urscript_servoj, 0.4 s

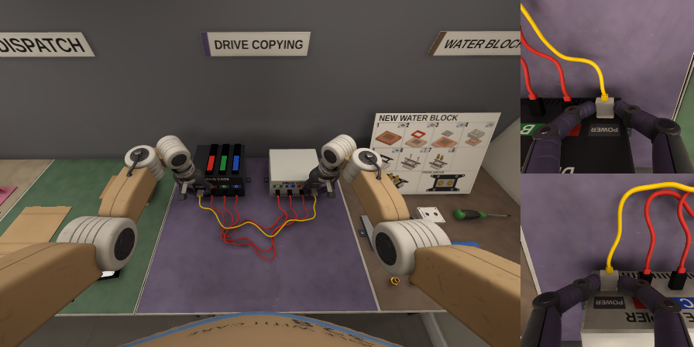R joints 38 -2 -4 57 -33 -86 -52, 511 -198 54, 13 3 -99, 0 100 3, 20, tips 0 -16 145, 0 21 146. L joints 40 1 -3 55 -50 -85 -36, 506 220 55, 14 -3 -99, -3 100 -3, 20, tips 0 15 145, 0 -21 146. Torso joints 643. Base. Head 0 50. Camera 91 0 658, 64 0 -77, 0 -100 0
servoj([0.6667, -0.0417, -0.0759, 0.9916, -0.5760, -1.5084, -0.9095]) # right
rq_move(215) # right
set_thumb([0.000, -0.016, 0.145]) # right
set_index([0.000, 0.021, 0.146]) # right
servoj([0.6897, 0.0232, -0.0519, 0.9668, -0.8757, -1.4768, -0.6312]) # left
rq_move(215) # left
set_thumb([0.000, 0.015, 0.145]) # left
set_index([0.000, -0.021, 0.146]) # left
set_torso([0.643])
set_base([0.000, 0.000, 0.0000])
set_head([-0.0004, 0.8732])

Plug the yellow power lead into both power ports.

servoj([0.6298, -0.0547, -0.0383, 1.0980, -0.6123, -1.5696, -0.8992]) # right
rq_move(217) # right
set_thumb([0.000, -0.015, 0.144]) # right
set_index([0.000, 0.020, 0.146]) # right
servoj([0.6643, -0.0031, 0.0212, 1.0509, -0.9418, -1.5543, -0.6100]) # left
rq_move(216) # left
set_thumb([0.000, 0.014, 0.144]) # left
set_base([0.000, 0.000, -0.0001])
